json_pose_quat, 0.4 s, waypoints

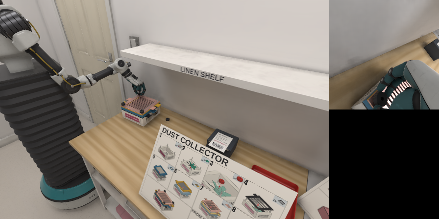R 506 -357 117, -1 -1 -100, 57 -82 0, 22, tips 15 30 124, 24 67 125, 6 66 125, -10 40 60, -22 40 54. Base. Camera -51 -1222 647, 56 61 -55, 73 -68 -1
{"arm": {"position": [0.506, -0.357, 0.117], "rotation": [0.002, 0.954, 0.299, -0.004], "gripper": 0.022, "thumb": [0.015, 0.030, 0.124], "index": [0.024, 0.067, 0.125], "middle": [0.006, 0.066, 0.125], "ring": [-0.010, 0.040, 0.060], "little": [-0.022, 0.040, 0.054]}, "base": [0.000, 0.000, 0.000]}

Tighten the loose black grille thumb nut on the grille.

{"arm": {"position": [0.505, -0.360, 0.117], "rotation": [0.000, 0.725, 0.688, -0.002], "gripper": 0.027, "thumb": [0.015, 0.028, 0.124], "index": [0.024, 0.068, 0.125], "middle": [0.006, 0.068, 0.125], "ring": [-0.010, 0.040, 0.064], "little": [-0.021, 0.040, 0.058]}}
